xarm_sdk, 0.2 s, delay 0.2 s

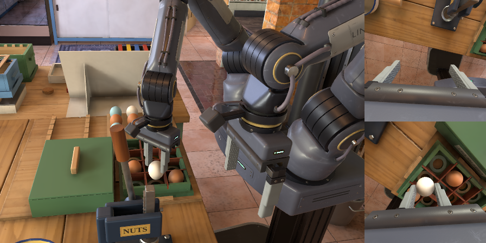R 398 -5 96, 0 0 -100, 60 -80 0, 40. L 327 303 269, 0 0 -100, 0 -100 0, 110. Base. Camera 593 659 631, -32 -81 -50, -94 33 6
right.set_servo_cartesian([397.6, -5.5, 96.3, 179.9, -0.2, 36.9])
right.set_gripper_position(311)
left.set_servo_cartesian([327.0, 302.5, 268.7, 179.9, 0.1, 0.0])
left.set_gripper_position(850)
base.move(0.0, 0.0, 0.0)

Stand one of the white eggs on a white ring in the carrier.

right.set_servo_cartesian([397.7, -6.2, 66.2, 179.9, -0.2, 36.9])
right.set_gripper_position(287)
left.set_servo_cartesian([327.3, 302.5, 268.5, 180.0, 0.1, 0.0])
base.move(0.0, 0.1, 0.0)
